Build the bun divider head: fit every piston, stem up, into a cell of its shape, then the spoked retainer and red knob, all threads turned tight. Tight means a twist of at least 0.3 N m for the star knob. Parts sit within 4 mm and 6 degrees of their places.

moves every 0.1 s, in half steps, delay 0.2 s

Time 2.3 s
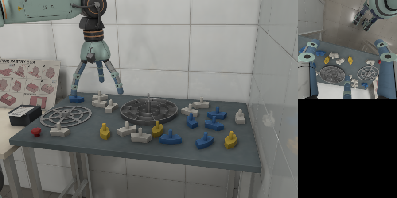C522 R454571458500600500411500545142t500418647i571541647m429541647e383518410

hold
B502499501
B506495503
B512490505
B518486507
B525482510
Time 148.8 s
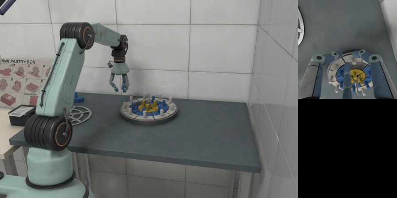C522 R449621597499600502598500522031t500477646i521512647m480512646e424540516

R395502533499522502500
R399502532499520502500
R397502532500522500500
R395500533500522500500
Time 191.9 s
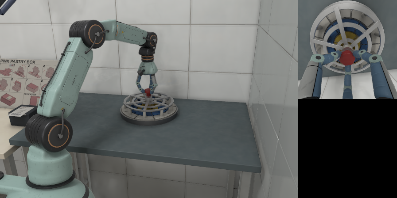C522 R491616573500600501455499589033t500475646i521512646m480514647e439537506

R499500498499606502500
R499500498500606500500
R499500498500608500500
R499500498500606500500
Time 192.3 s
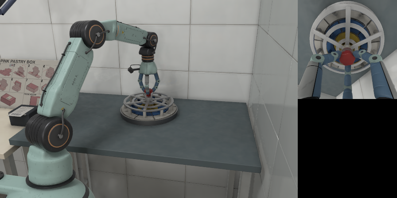C522 R491616573500600501531499595033t500475646i521512646m480514647e439537506

R499500498500606500500
R499500498500608500500m513488493
R499500498501606502500
R499500498501606502500
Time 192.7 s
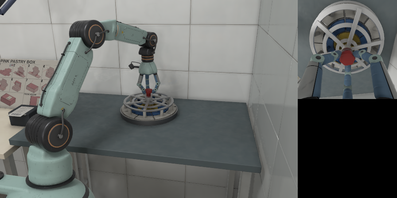C522 R491616573500600501590500544033t500475646i521512647m480514647e439537506

R499500498498608501500
R498500499498606501500
R498500499500608500500
R498500499500606500500
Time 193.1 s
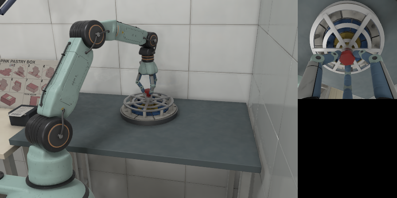C522 R491616573500600500594501466033t500475646i521512647m480513647e439537506

R498500499500606500500i485493493m513488493
R498500499500608500500
R498500499500604500500
R498500501500606500500
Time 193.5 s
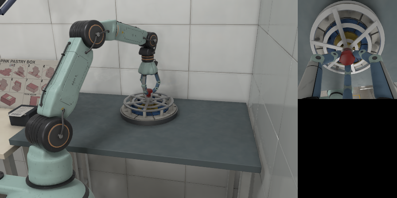C522 R491616573500600501541501409033t500475646i521512646m480513647e439537506

R498500501500608500500
R498500501501598502500
R500500500501560502500
R500500500498522501500
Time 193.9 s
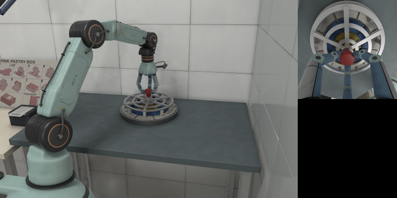C522 R491617573500600501466501406033t500475646i521512646m479513647e439537506

Rt500510497i489494495m511489494
Rt500508497i491495496m509491495
Rt500506498i493497497m507493497
R500500500500496500500t500502499i497499499m503498499
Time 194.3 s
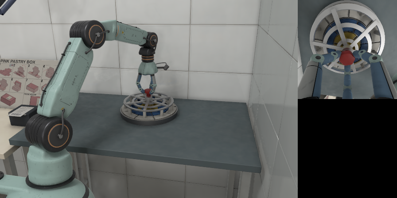C522 R491617573499600500457500410033t500474647i520512646m479512647e439537506

R500500500500488500500t500499500i501501500m499501500
R500500500500472500500t500497500i503501500m498502500
R498500501500452500500t500495500i504502500m496503500
R498500501500426500500t500494500i506503500m494503500
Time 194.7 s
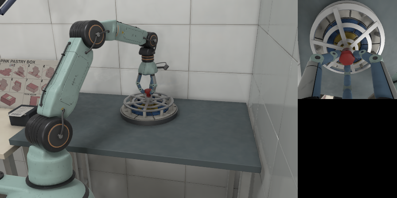C522 R491616573499600500467500406037t500472647i522514646m477513647e439537506

R500500500500406500500t500497500m496502500
R502500499502398499500i503501500
R500500500502394499500
R500500500500394500500
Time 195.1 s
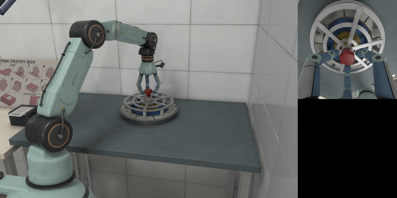C522 R491617573500600501530501405048t500468647i527516647m473516647e439537506

R500500500500394500500
R500500500500392500500
R500498500500394500500
R500500500500394500500
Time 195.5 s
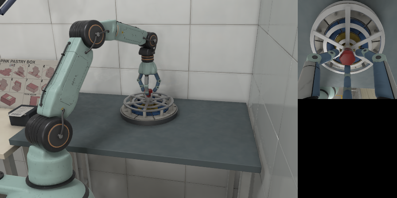C522 R491617573500600501590501456048t500468647i528516647m472516647e439537506

R500500500500396500500
R500500500500396500500
R500500500500392500500
R500500500500394500500
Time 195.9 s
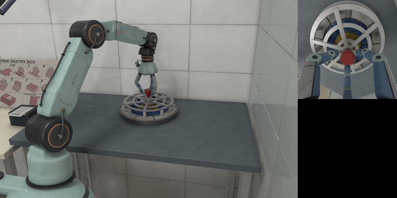C522 R491616573500600501595500533048t500468647i528516647m472516647e439537506

R500500500500396500500
R500500500500394500500
R500500500500394500500
R500500500500394500500
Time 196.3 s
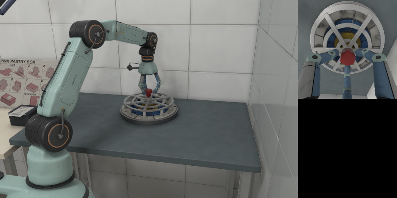C522 R491616573499600501543500590048t500468647i528516647m472516647e439537506

R500500500500394500500
R500500500500392500500
R500500500500394500500
R500500500500396500500
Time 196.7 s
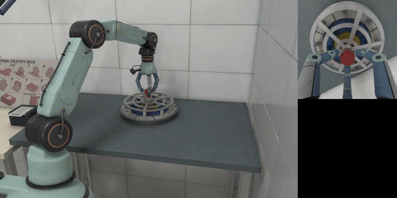C522 R491616573499600500465499594048t500468647i528516647m472516647e439537506

R500500500500394500500
R500500500502394499500
R500500500502394499500
R500500500500394500500
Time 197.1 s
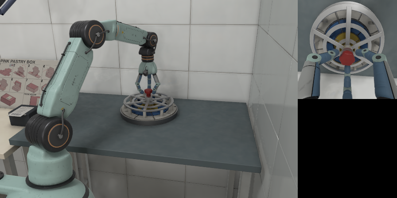C522 R491616573499600501409499541048t500468647i528516647m472516647e439537506

R500500500500394500500
R500500500500394500500
R500500500500402500500
R500500500500438500500
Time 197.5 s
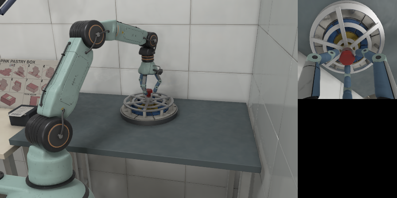C522 R491616573499600500407499463048t500468647i528516647m472516647e439537506

hold
hold
hold
R500500500502504499500t500506500i496498500m505497499
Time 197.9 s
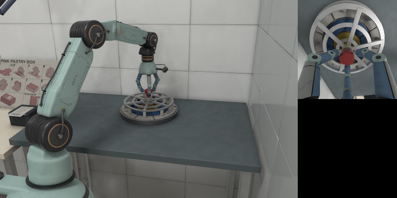C522 R491616573499600500420499439048t500468647i528516647m472516647e439538506

R500500500502510499500
R500500500500528500500t500506500i496498500m505497500
R500500500498548501500t500506500i496498500m504497500
R500500500498574501500t500501500i496498500m504497500
